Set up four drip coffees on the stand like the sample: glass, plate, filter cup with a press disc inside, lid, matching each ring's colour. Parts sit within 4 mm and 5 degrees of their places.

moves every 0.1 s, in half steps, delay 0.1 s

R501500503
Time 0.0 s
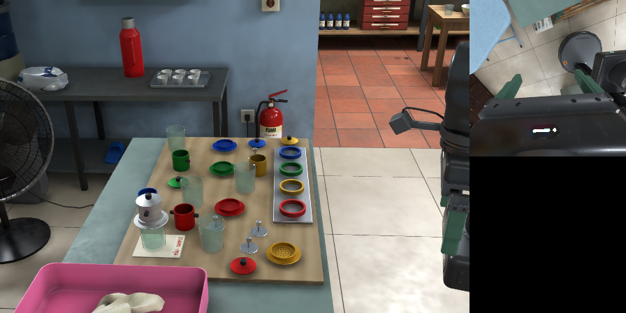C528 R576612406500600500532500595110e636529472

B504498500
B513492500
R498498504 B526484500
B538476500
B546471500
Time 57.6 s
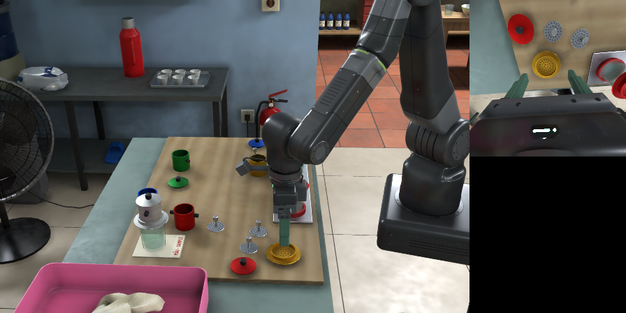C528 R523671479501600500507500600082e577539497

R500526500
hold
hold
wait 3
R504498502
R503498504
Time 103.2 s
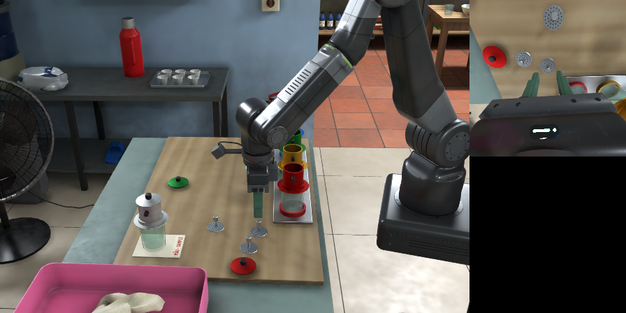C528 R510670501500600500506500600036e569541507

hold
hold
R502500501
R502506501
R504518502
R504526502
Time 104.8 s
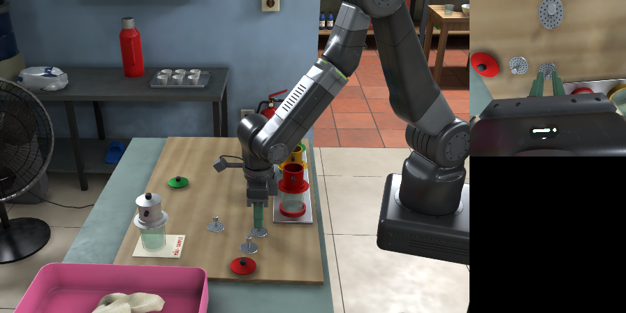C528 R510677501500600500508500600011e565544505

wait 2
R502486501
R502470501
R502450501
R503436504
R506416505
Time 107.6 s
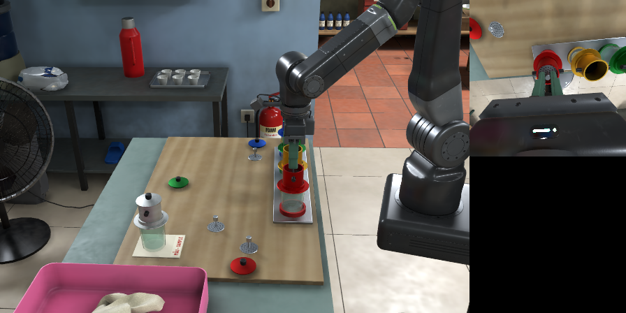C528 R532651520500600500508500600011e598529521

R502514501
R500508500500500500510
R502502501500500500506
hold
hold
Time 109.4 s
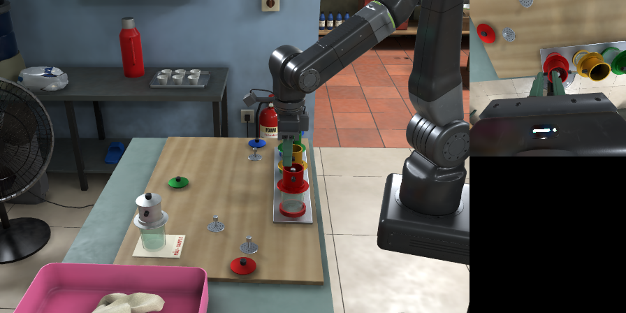C528 R524644510500600500508500600017e595529518

R430526414
R438544420
R444562430
R458580446
R471588465
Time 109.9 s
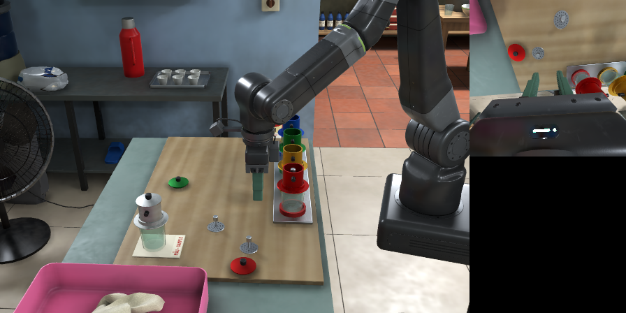C528 R507655489500600501508499600036e574539504

R487578482
R497556494
R500530500
hold
hold
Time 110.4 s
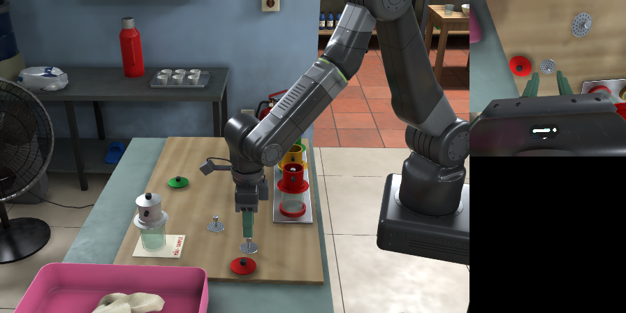C528 R504671485500600500508500600036e566545499

hold
hold
R504498502
hold
R504498502
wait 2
R504510502
R504524502
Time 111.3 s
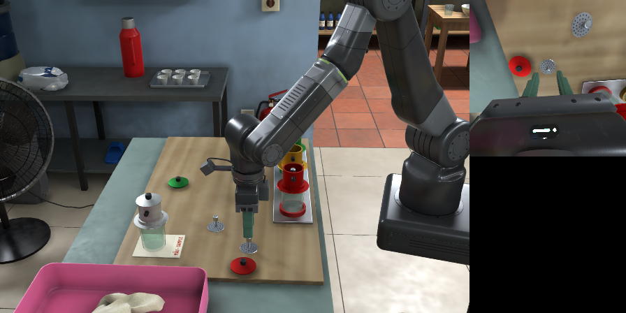C528 R504671486500600500508500600036e566545499

R502528501
R502522501
R502514501
R502510501
hold
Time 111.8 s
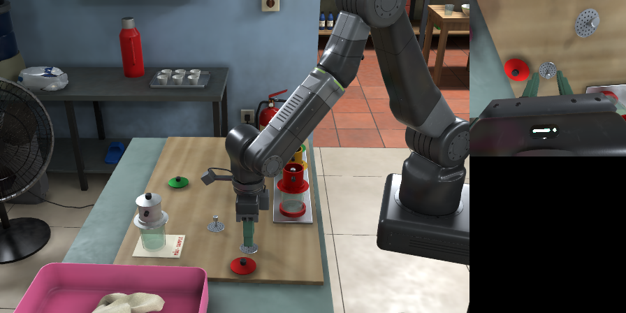C528 R504677485500600500508500600036e562547497

hold
R502498501500500500464
hold
hold
hold
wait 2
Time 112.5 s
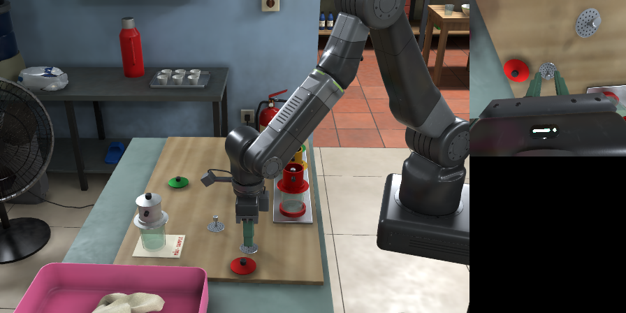C528 R504677485500600500508500600011e562547497

R501496503
R503484504
R504470502
R504452502
R503436504
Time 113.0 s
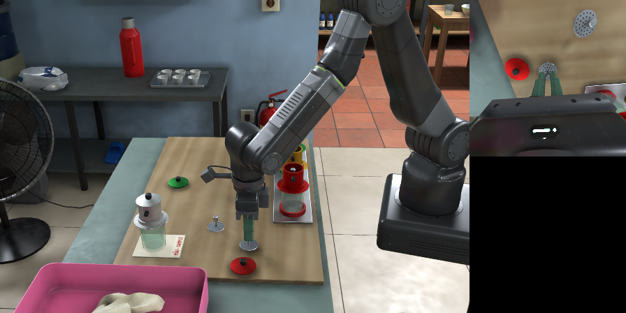C528 R504673486500600500508500600011e566545499

R507418513
R511406522
R518402534
R526410550
R534426565
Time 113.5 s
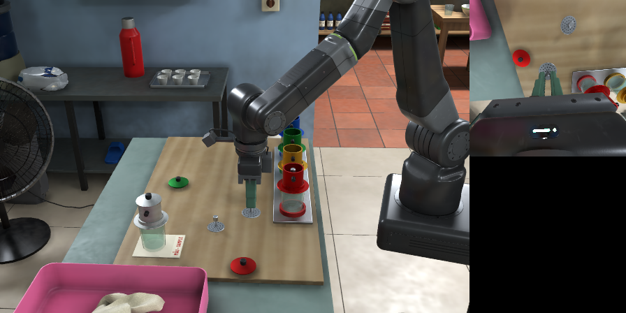C528 R507650491500600500508500600011e581535509

R541440578
R545460587
R547474592
R547488595
R549496596
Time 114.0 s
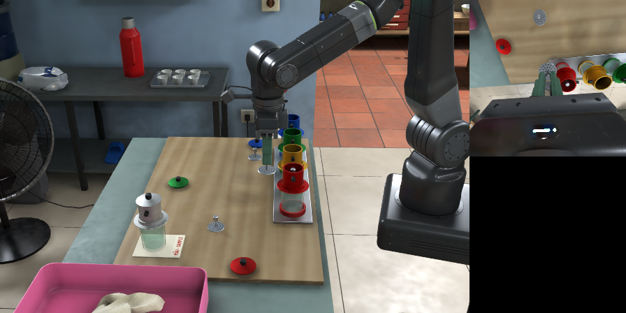C528 R518638513500600500508500600011e596529520

R549500596
R547502595
R545504591
R541506585
R534510565
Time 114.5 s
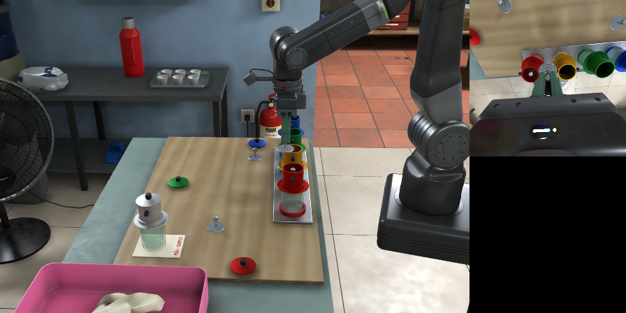C528 R530639538500600499508501600011e606527526

R522514543
R509510521
R503504506
R500500500
hold
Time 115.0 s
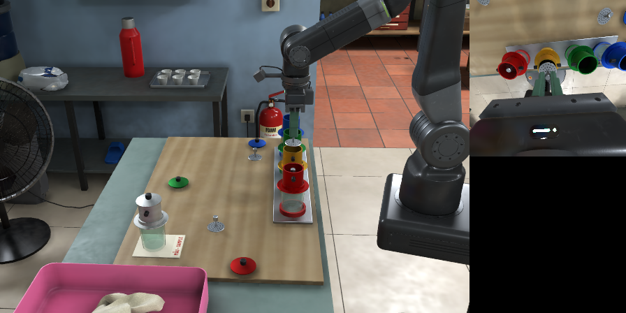C528 R534641546500600500508500600011e606527527

hold
hold
R500500500
hold
R500500500
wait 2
R501508498
R501516498
R500524500
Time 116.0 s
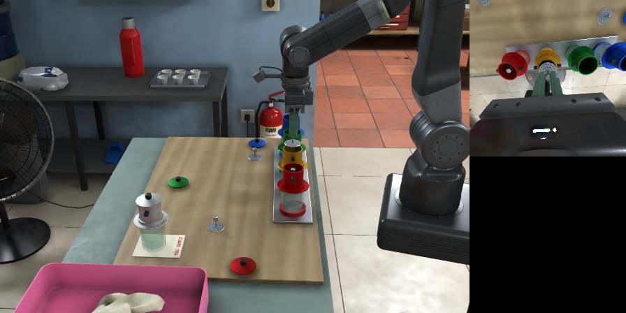C528 R534642545500600500508500600011e604527527

R500530500
R500534500
R502534501
R502530501
R503524499
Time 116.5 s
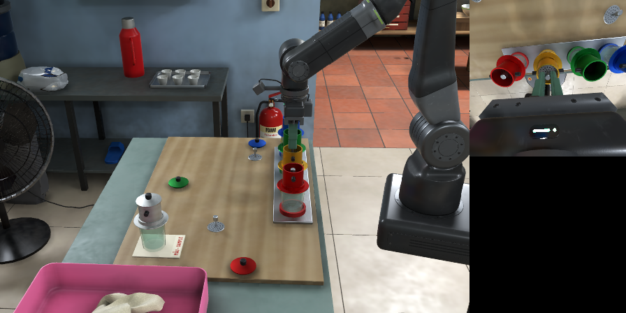C528 R534651546500600500508500600011e598529527

R501514498
R500506500500500500510
R502502501500500500506
hold
hold
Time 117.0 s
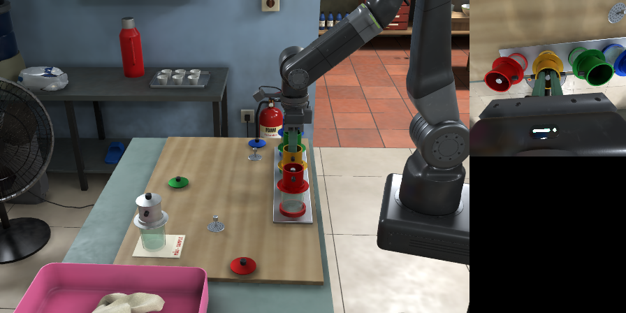C528 R534654545500600500508500600017e596529527

R500500500
hold
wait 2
R502480501
R498460499
R486450488
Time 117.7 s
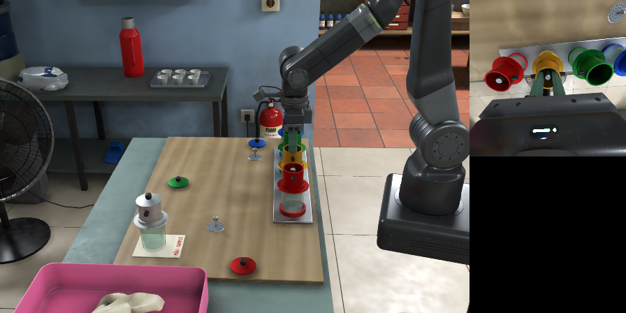C528 R534651545500600500508500600017e599528527

R469454473500500500519
R441476453
R422502439
R414526432
R415538433
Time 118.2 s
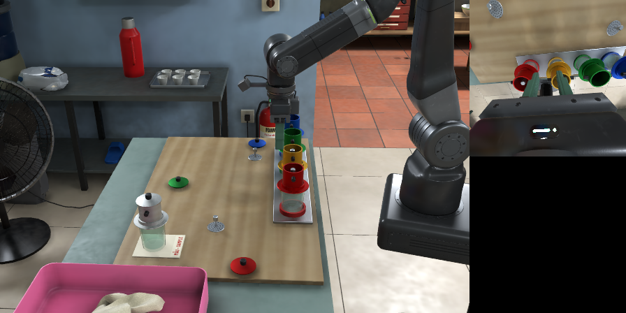C528 R520645535500600500508500600036e590530524

R417542434
R419546435
R419548435
R423552437
R427554441
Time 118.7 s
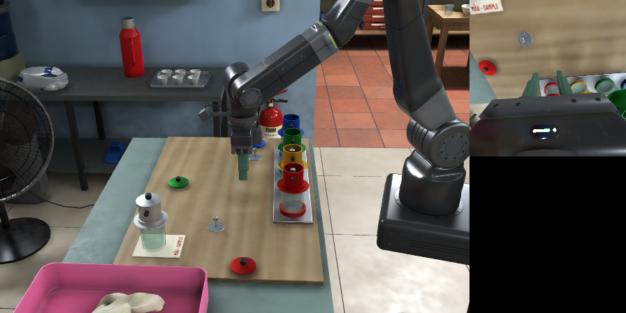C528 R498657517501600501508499600036e567541515

R435556448
R453550464
R474540480
R490522493
hold
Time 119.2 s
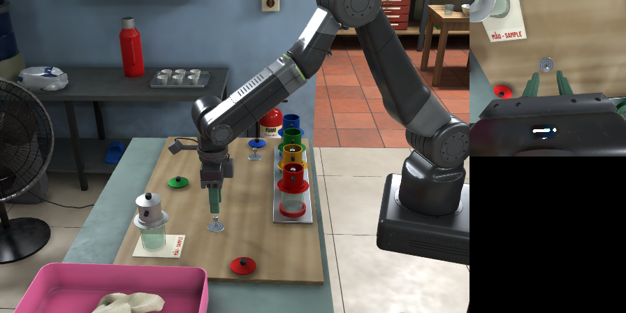C528 R485670506501600500508500600036e554550509

hold
hold
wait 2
R504496502
hold
hold
